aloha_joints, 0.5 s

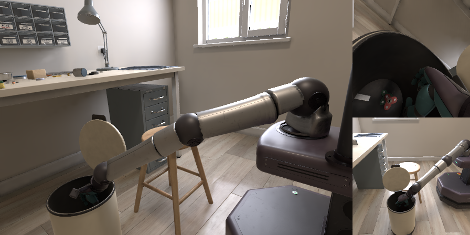R joints -41 103 -35 19 2 29 56, 715 390 258, 7 1 -100, 100 1 7, 22, tips 16 19 107, 17 67 109, 6 45 64, -10 43 56, -22 42 52. Torso joints 289. Camera -34 714 844, 61 -74 -29, -78 -63 -5
[-0.718, 1.799, -0.619, 0.340, 0.035, 0.506, 0.981, 0.23, 0.016, 0.019, 0.107, 0.017, 0.067, 0.109, 0.006, 0.045, 0.064, -0.010, 0.043, 0.056, -0.022, 0.042, 0.052, 0.289]

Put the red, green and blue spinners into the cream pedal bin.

[-0.718, 1.799, -0.619, 0.340, 0.034, 0.507, 0.981, 0.30, 0.016, 0.017, 0.107, 0.017, 0.077, 0.108, 0.006, 0.044, 0.073, -0.010, 0.041, 0.062, -0.021, 0.038, 0.058, 0.289]
